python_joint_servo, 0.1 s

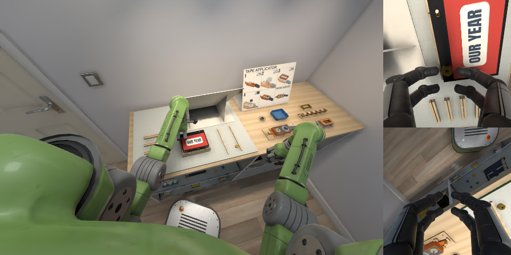R joints 18 -23 94 31 45 -127 -59, 471 -325 93, 0 0 -100, 6 100 0, 15, tips 19 -15 146, 18 16 147, -18 15 147, -18 -16 146. L joints -1 -23 87 39 47 -130 68, 489 194 82, 0 0 -100, -94 -34 0, 28, tips 19 22 130, 18 -22 131, -18 -21 130, -18 22 130. Torso joints 759. Base. Head 16 54. Camera 103 20 746, 56 16 -81, 28 -96 0
right.servo_j([0.317, -0.403, 1.633, 0.545, 0.792, -2.223, -1.035])
right.gripper.move(0.015)
right.move_thumb(0.019, -0.015, 0.146)
right.move_index(0.018, 0.016, 0.147)
right.move_middle(-0.018, 0.015, 0.147)
right.move_ring(-0.018, -0.016, 0.146)
left.servo_j([-0.009, -0.396, 1.512, 0.688, 0.821, -2.270, 1.180])
left.gripper.move(0.028)
left.move_thumb(0.019, 0.022, 0.130)
left.move_index(0.018, -0.022, 0.131)
left.move_middle(-0.018, -0.021, 0.130)
left.move_ring(-0.018, 0.022, 0.130)
torso.move(0.759)
base.move(0.000, 0.000, 0.000)
head.move(0.285, 0.950)

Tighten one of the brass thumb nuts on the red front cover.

right.servo_j([0.317, -0.403, 1.633, 0.545, 0.793, -2.224, -1.035])
right.move_index(0.018, 0.015, 0.146)
right.move_middle(-0.018, 0.015, 0.146)
left.servo_j([-0.022, -0.452, 1.586, 0.651, 0.801, -2.236, 1.682])
